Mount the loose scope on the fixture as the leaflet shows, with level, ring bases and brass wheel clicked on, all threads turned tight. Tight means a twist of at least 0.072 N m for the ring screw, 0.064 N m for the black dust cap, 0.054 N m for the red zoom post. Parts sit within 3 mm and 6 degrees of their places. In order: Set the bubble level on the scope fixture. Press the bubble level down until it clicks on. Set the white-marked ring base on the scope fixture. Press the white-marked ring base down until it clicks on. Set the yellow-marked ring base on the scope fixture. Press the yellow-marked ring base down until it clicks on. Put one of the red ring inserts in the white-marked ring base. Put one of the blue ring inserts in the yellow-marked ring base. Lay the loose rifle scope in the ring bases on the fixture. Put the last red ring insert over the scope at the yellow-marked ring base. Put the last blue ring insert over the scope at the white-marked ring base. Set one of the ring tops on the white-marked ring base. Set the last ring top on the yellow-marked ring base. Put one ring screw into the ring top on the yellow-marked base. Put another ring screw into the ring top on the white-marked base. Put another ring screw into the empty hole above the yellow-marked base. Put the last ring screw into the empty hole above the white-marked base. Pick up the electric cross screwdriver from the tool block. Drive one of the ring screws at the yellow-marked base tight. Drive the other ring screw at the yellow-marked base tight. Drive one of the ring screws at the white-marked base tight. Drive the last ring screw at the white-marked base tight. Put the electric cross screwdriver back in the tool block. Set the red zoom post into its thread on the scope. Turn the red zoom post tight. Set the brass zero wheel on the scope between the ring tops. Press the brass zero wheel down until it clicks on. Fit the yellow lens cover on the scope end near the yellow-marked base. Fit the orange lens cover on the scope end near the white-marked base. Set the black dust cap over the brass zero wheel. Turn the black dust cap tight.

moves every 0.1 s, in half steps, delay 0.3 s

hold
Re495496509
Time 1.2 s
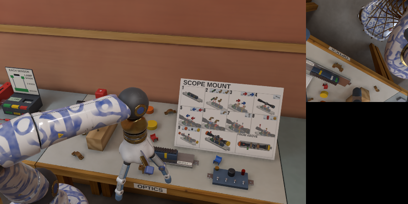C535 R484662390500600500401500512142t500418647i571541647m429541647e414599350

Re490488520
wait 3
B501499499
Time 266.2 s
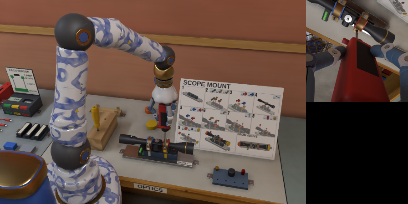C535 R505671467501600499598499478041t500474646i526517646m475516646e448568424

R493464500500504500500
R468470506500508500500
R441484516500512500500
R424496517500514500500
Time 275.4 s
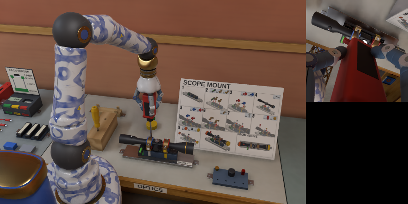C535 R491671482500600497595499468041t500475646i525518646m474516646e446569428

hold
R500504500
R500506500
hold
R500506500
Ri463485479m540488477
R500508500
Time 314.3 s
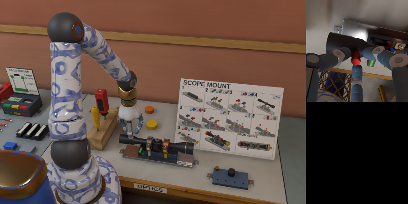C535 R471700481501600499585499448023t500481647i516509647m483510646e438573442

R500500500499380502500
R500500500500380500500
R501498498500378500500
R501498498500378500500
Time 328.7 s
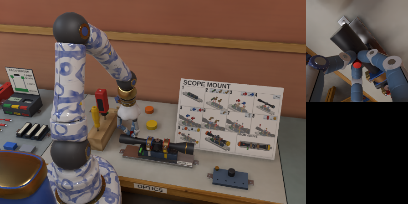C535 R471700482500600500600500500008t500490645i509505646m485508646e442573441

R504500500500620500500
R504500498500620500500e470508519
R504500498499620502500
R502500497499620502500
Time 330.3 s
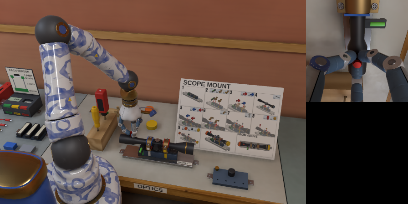C535 R472700480500600500431500427009t500490646i509505646m485508646e426578450

R500500500500460500500t500498500i501501500m498501500
R500500500500440500500t500497499i502501499
R500498500500418500500t500494500i506503500m496502500
R498498499503398499500t500494500m498502500
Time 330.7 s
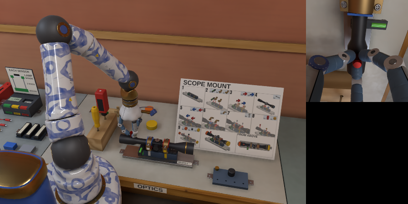C535 R472700480500600500439500421012t500488646i511506647m484509647e427577450

R497498501503386499500m500501500
R497500501501382498500m502499500
R497500501500378500500t500499500i501501500
R498500499500378500500
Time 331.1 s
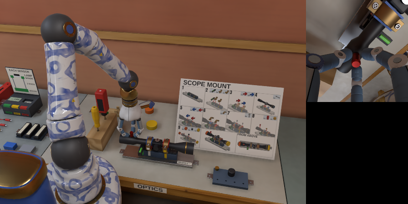C535 R472700480499600500488500401021t500483646i515508646m481511647e431575447

R500498500502380501500
R500498500502380501500
R500498500501380498500
R500500500501380498500
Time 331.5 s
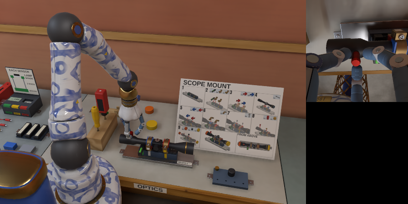C535 R472700480500600500569500428023t500481646i517509646m483510647e437574443

R498500499500378500500
R500500500500380500500
R500500500500380500500
R500500500500380500500
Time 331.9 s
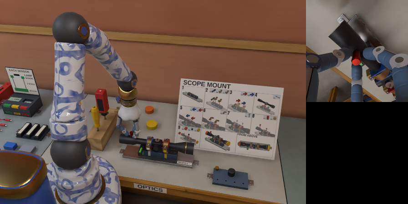C535 R471700481500600500598500518023t500481646i517510646m483510647e442573441

R502498501500380500500
R502498501502380501500
R501500498502382501500
R501500498500390500500
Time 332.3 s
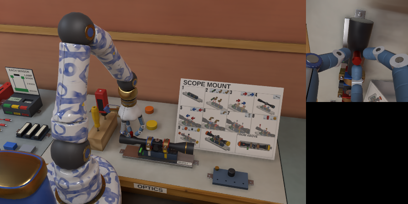C535 R471700481500600500547500588023t500481646i517510646m483510647e446572439

R500500500500412500500
R500500500500452500500
hold
R500500500500498500500
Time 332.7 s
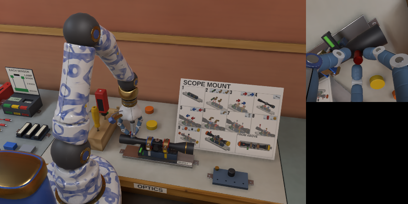C535 R472700481499600500468500595023t500481646i517510646m483510647e450572437

hold
hold
Rt500503500i496498500m504498500
Rt500504500
Ri496498500m504498500
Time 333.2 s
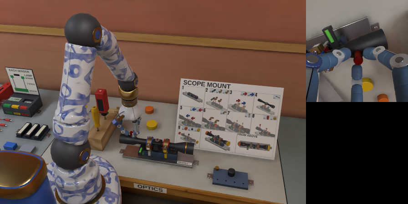C535 R472700481499600500455500589023t500481646i517510646m483510647e451572436

Rt500504500i496497500m504497500
Rt500504501i500500499m504497500
Rt500504501i500500499m504497500
Rt500505500m505498500
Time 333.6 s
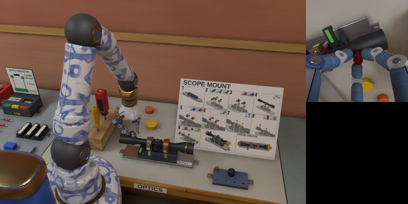C535 R471700481499600500455500590016t500484646i514508647m486508647e451572436

Rt500502498i495497498m504498498
Rt500505496i490494496m507496495
Ri489494495m507496494
Ri491495496m507496496
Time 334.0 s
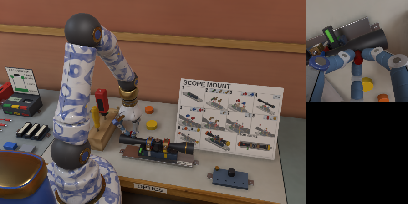C535 R472700481499600500456500590011t500488648i514508647m489506647e451572436

R500498500m507497496
hold
hold
hold
hold
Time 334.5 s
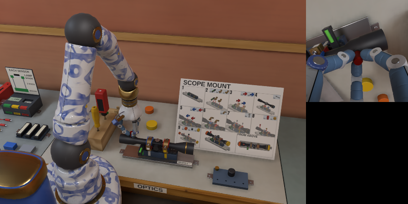C535 R471700481499600500456500590009t500488646i513507646m490505646e451572436

R501500498501550498500
R501500498499594497500
R501498498498588499500
R501498498500562500500t500507497i490495496m509496496
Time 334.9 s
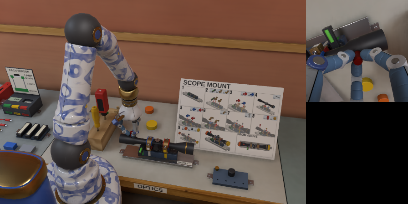C535 R471700481499600500456500590009t500488646i512507646m490505646e451572436

R503498499500546500500i489494495m510495495
R500500500500540500500i490495496m508496496
R500500500500540500500t500505497i492496496m507497496
R500500500500540500500
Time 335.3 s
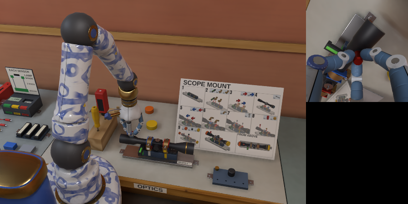C535 R472700480500600500515500599009t500488646i513507646m490506646e448572437

R501498498500540500500
R500498500500540500500m506496497
R500500500500540500500
R500500500500540500500
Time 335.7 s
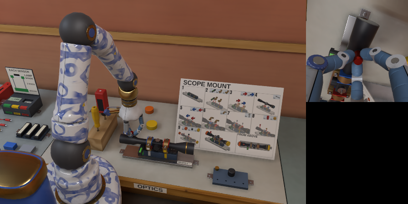C535 R472700480500600500544500590009t500488646i513506647m491506646e447572438

R500500500500540500500i490498496m505495496
R498498499500540500500
R500498500500540500500i489500496m505494496
R500498500500538500500
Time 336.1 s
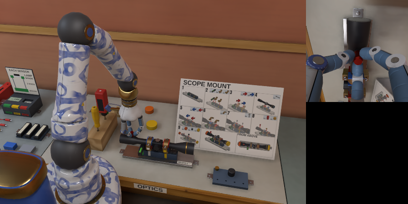C535 R472700480500600500568500573009t500488646i514505646m491507646e446572439

R501500498500530500500m505492496
R501500498500520500500
R500500500501514498500
R500498500501512498500t501505498i488500495
